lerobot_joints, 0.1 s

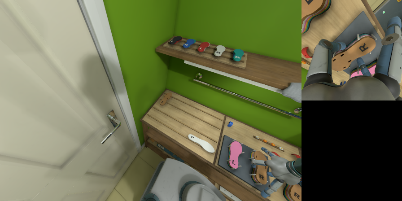R joints 85 -64 15 125 -2 35 -111, 392 -274 826, 9 0 -100, -3 100 0, 54, tips 0 -37 157, 117 0 144, 0 36 157, -119 0 143. Torso joints 527. Base. Camera 4 205 1495, 53 35 -77, 55 -83 0
{"j1.pos": 84.9, "j2.pos": -64.0, "j3.pos": 14.9, "j4.pos": 125.3, "j5.pos": -2.4, "j6.pos": 34.8, "j7.pos": -111.1, "grip.pos": 33, "thumb_x.pos": 0.0, "thumb_y.pos": -36.6, "thumb_z.pos": 157.3, "index_x.pos": 117.2, "index_y.pos": 0.0, "index_z.pos": 143.9, "middle_x.pos": 0.0, "middle_y.pos": 36.1, "middle_z.pos": 157.4, "ring_x.pos": -118.6, "ring_y.pos": 0.0, "ring_z.pos": 142.9, "t1.pos": 527.4, "forward.pos": 0.0, "left.pos": 0.0, "turn_left.pos": 0.0}

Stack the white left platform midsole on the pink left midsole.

{"j1.pos": 84.9, "j2.pos": -64.0, "j3.pos": 15.0, "j4.pos": 125.3, "j5.pos": -2.4, "j6.pos": 34.8, "j7.pos": -111.2, "grip.pos": 34, "thumb_x.pos": 0.0, "thumb_y.pos": -37.5, "thumb_z.pos": 157.3, "index_x.pos": 122.7, "index_y.pos": 0.0, "index_z.pos": 139.0, "middle_x.pos": 0.0, "middle_y.pos": 37.3, "middle_z.pos": 157.2, "ring_x.pos": -123.1, "ring_y.pos": 0.0, "ring_z.pos": 138.6, "t1.pos": 527.5, "forward.pos": 0.0, "left.pos": 0.0, "turn_left.pos": 0.0}
